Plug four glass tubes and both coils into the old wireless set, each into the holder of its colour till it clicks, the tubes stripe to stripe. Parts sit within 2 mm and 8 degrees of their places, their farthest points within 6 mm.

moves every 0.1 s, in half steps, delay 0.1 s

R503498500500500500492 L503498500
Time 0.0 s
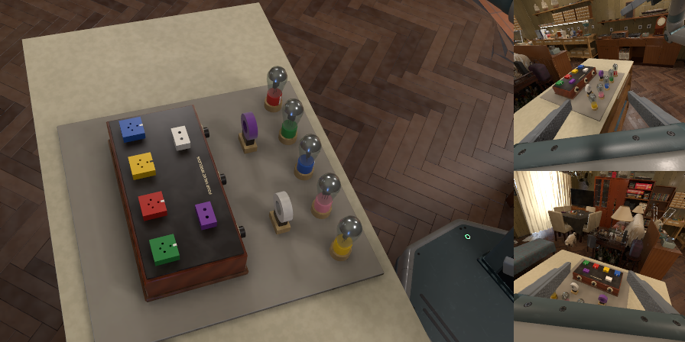C555 R553627442426538444441503581128e599665534 L608663342432542560566500575128e682701258

R496518505504504495500
R486550511507512488490
R475588518511520480500
R465614524515526476490
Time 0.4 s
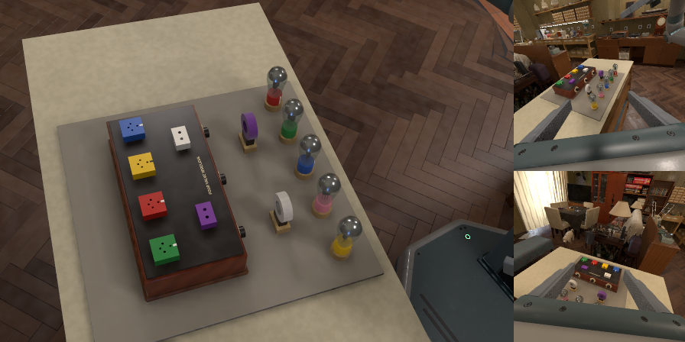C555 R550634444426545450446504584110e598667533 L608663342432542560566500575128e682701258

R462628528515530476500
R460632530514530480490
R460634530511530483500
R460632530510530488491
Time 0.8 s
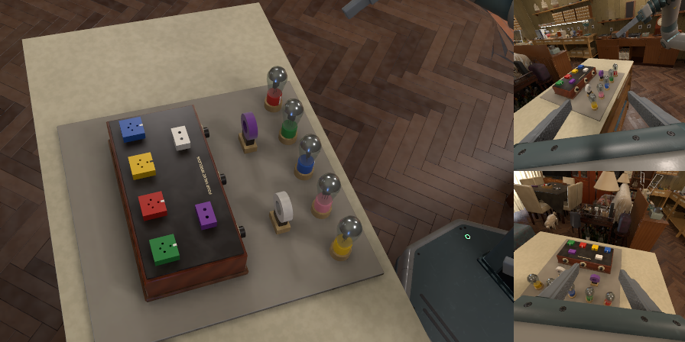C555 R543657449425557467462504592090e597679530 L608663342432542560566500575128e682701258

R460632530506530492500
R462630528505530497491e527596486
R463630527504528501500e542582498
R463628527505528504494e555558518
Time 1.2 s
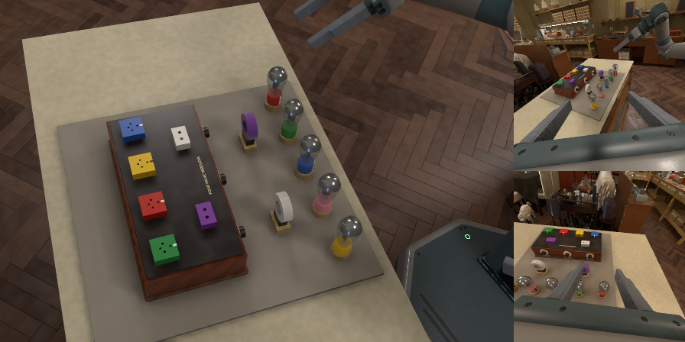C555 R535681454423561482479502598072e601696527 L608663342432542560566500575128e682701258

R467618525502526507500e554556516
R472602521501522508500e547558505
R480572515499516507500
hold
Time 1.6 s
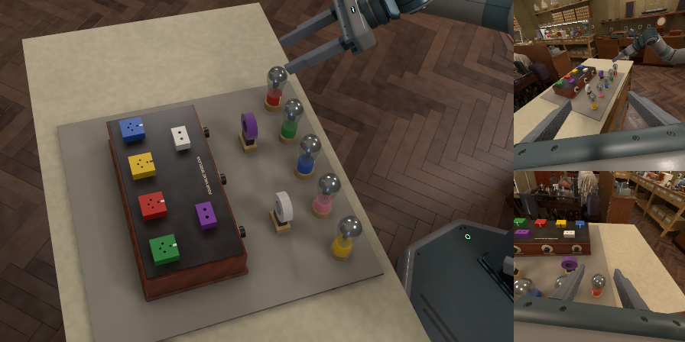C555 R530700458419558493492500600066e610706529 L608663342432542560566500575128e682701258

hold
R503500500
hold
R503498500
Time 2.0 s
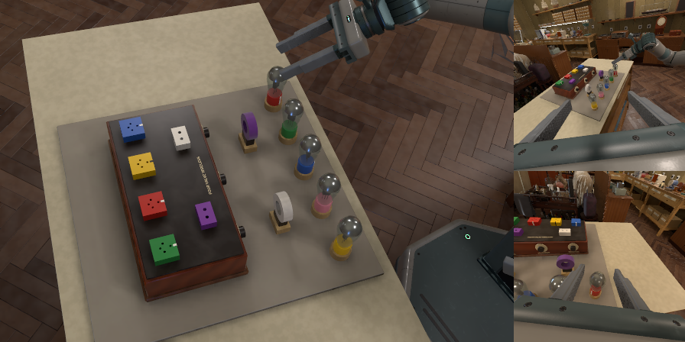C555 R529701458418557494493500600066e611707529 L608663342432542560566500575128e682701258

R498512499
R493534499502502501500
R487554500502504501500
R487562500502504501500
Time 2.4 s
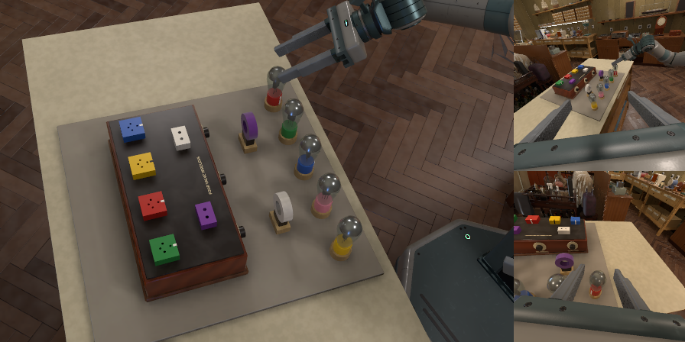C555 R528706458418557496494500600066e613711528 L608663342432542560566500575128e682701258

R487554500500504500500
R493542499
R497524500
R501512498
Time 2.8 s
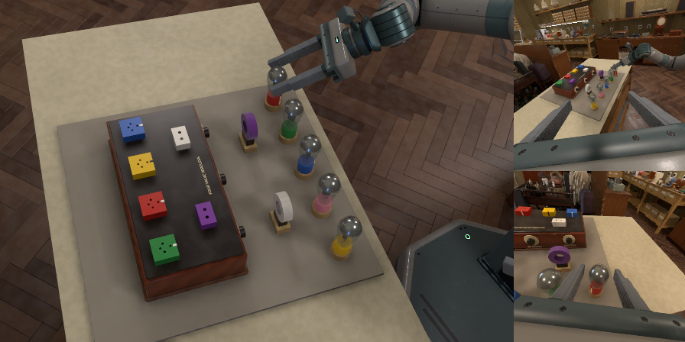C555 R526715458418557497496500600066e616716526 L608663342432542560566500575128e682701258

hold
R503498500500500500460
R503496500500500500460
R503496500500500500460
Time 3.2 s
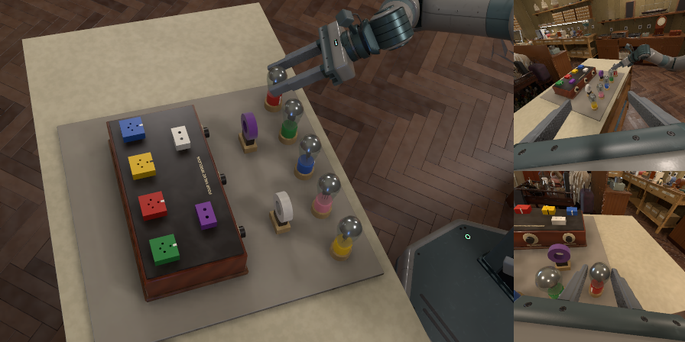C555 R526715458418557497496500600041e616716526 L608663342432542560566500575128e682701258

R503496500500500500490
R503498500500500500490
R502498501502500501490
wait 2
R503496500500500500500
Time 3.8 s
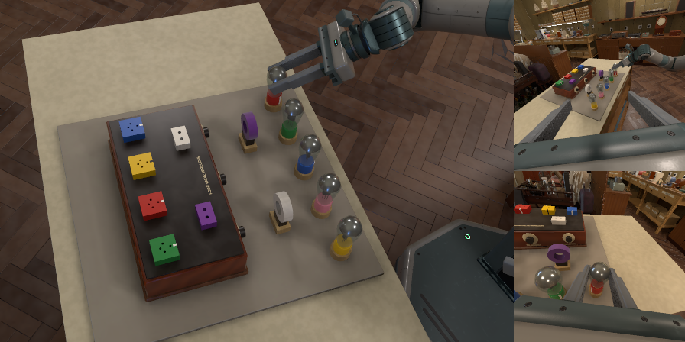C555 R526715458418557497496499600041e616716526 L608663342432542560566500575128e682701258

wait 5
R504494498
hold
hold
hold
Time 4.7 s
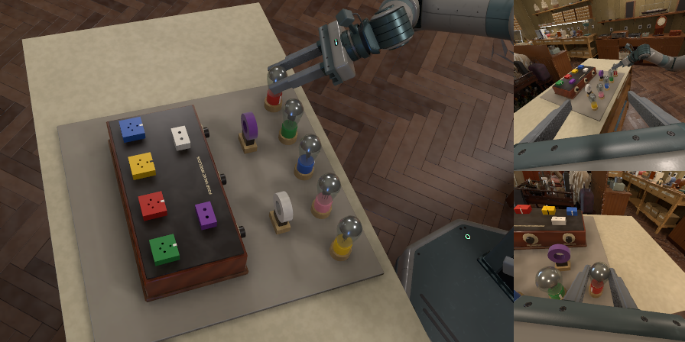C555 R526715458418557497496500600041e616716526 L608663342432542560566500575128e682701258

R504478501
R503458497500498500500
R491430480500490500500e455450502
R477412458500480500500
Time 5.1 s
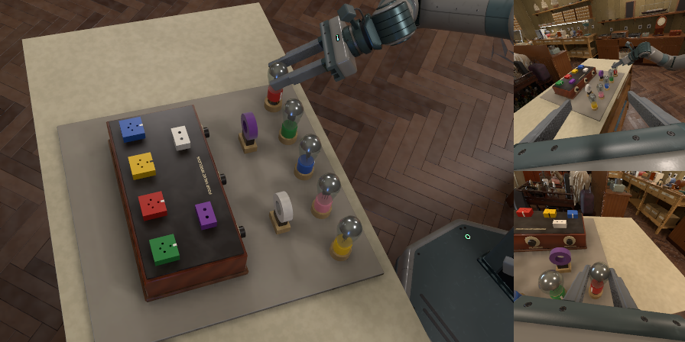C555 R525709457418558496495500600041e612712526 L608663342432542560566500575128e682701258

R464398440500470500500
R456394428500462500500
R450400416499458502500
R445412406499456502500
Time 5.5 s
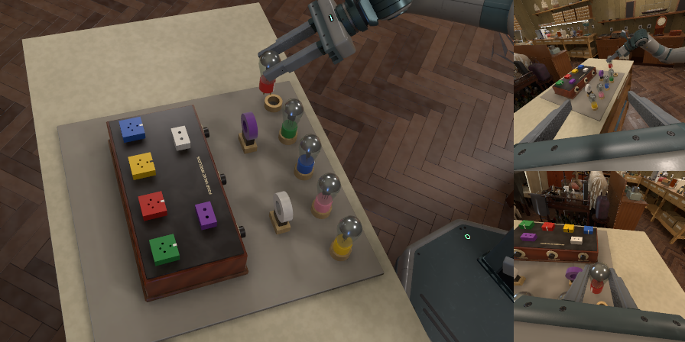C555 R517692446421558480475499597041e599699524 L608663342432542560566500575128e682701258

R438432396499456502500
R433450389499456502500
R430468384499458502500
R428482380499458502500
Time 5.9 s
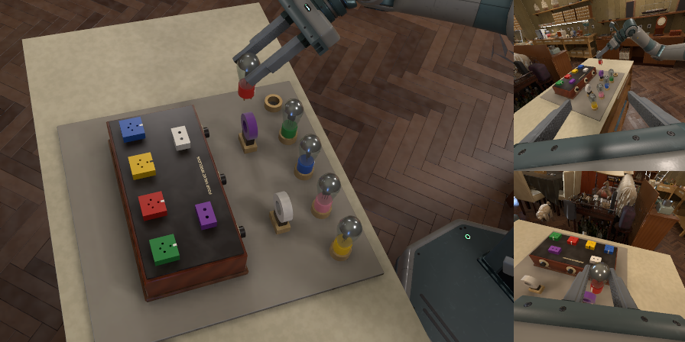C555 R505683428429558461451499587041e587695513 L608663342432542560566500575128e682701258

R428488380499460502500
R429492378497460503500
R431492379497460503500
R429494381499460502500e443496379
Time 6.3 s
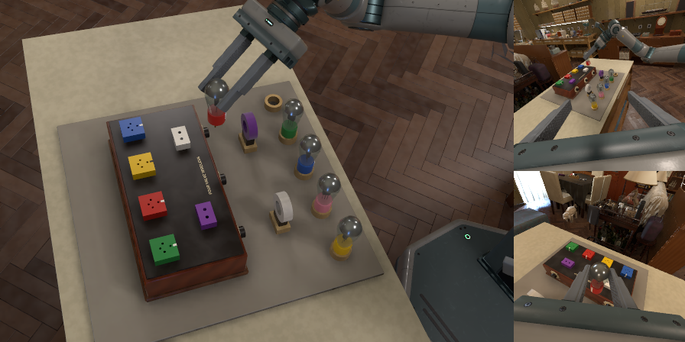C555 R492682407440558445432500573041e576695496 L608663342432542560566500575128e682701258

R430496384499462502500
R431498385499464502500
R436504389500466503500
R439510397500470503500
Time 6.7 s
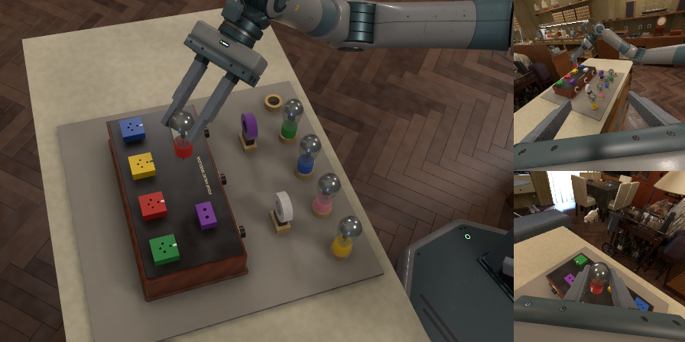C555 R479682388455558432417500556041e566691475 L608663342432542560566500575128e682701258

R448516412500476503500
R458516428499482502500
R475512454
R490506477
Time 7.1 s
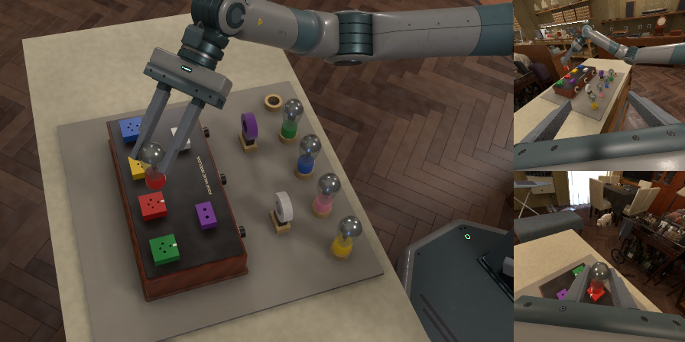C555 R471684375463557427411500545041e562685461 L608663342432542560566500575128e682701258

R501500493502500501500
R504498498
hold
hold
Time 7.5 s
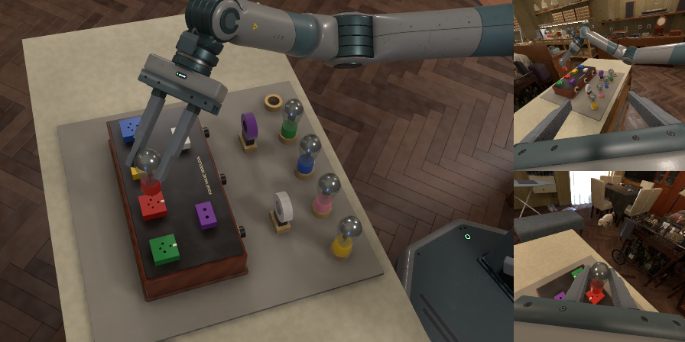C555 R471684374463558427411499545041e562685460 L608663342432542560566500575128e682701258

hold
hold
R502500501
hold
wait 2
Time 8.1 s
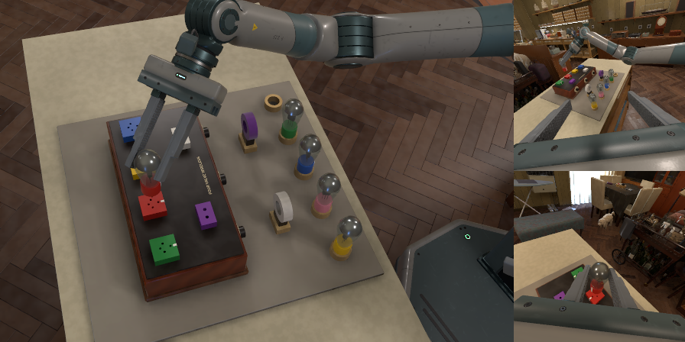C555 R470685374463558427411499545041e562685460 L608663342432542560566500575128e682701258

hold
R502520501500504497500
R502542501500506497500
R500546503
R502532501
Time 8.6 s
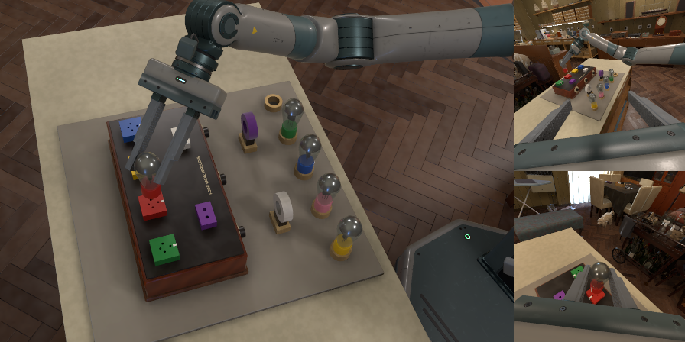C555 R470689374462558428412500547041e563688460 L608663342432542560566500575128e682701258

R502518501
R503512500
R503510500
R503510500
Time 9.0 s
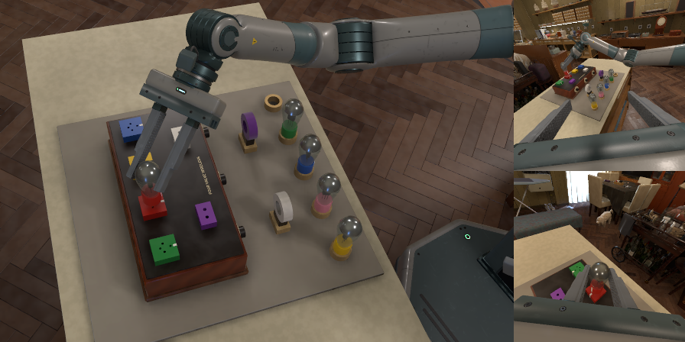C555 R470694374462558428412500547041e563690461 L608663342432542560566500575128e682701258

hold
hold
hold
hold
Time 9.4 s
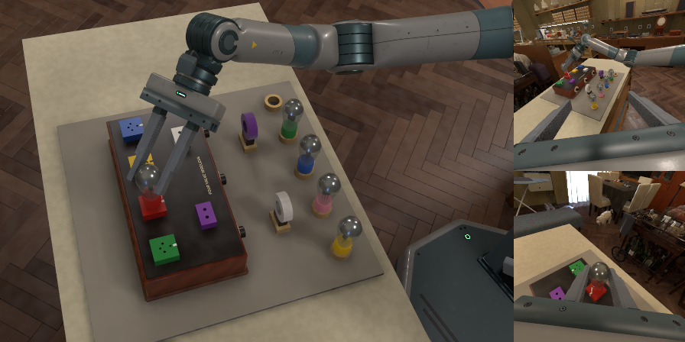C555 R470695374462558428412500547041e564691461 L608663342432542560566500575128e682701258

hold
hold
R504494501
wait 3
R504510501
R504522501e503514490
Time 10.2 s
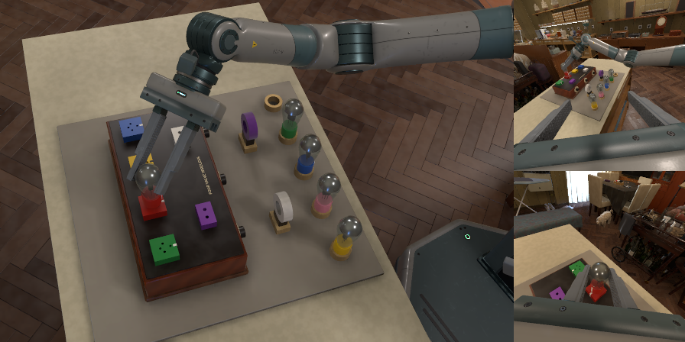C555 R470695374462558428412500547041e564691461 L608663342432542560566500575128e682701258

R504534501
R503534500
R503534500
R501532498504500495500
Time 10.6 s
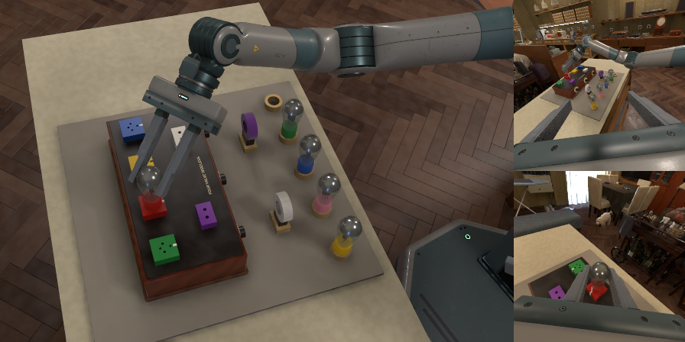C555 R470697374461556427412500547042e565693461 L608663342432542560566500575128e682701258

R506516499
R506502499
R506494499
R504488501
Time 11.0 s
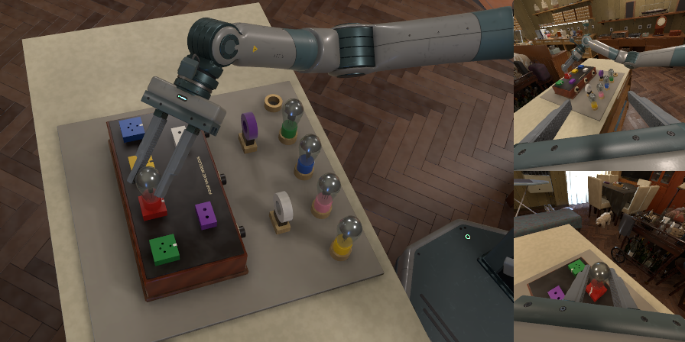C555 R470697374461557428412500547041e564692461 L607663342432542560566500575128e682701258

hold
hold
hold
R504486501500500500525
hold
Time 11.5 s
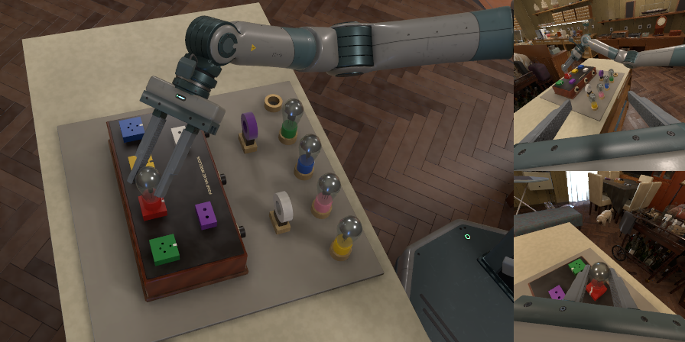C555 R470697375462559428412501547041e564691461 L607663342432542560566500575128e682701258

hold
hold
R503494500
R505478504
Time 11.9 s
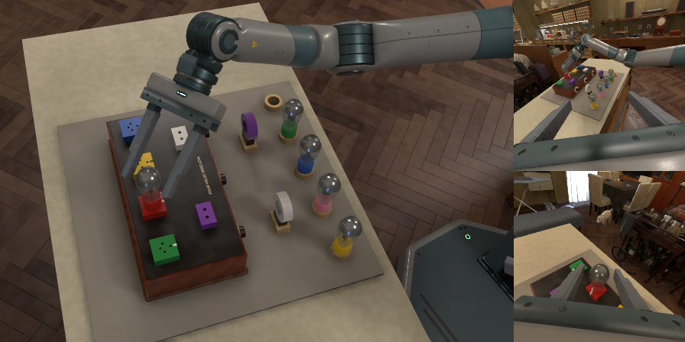C555 R470695375462559428412501547066e564691460 L608663342432542560566500575128e682701258

R508450509
R511422514
R511422514
R510448510
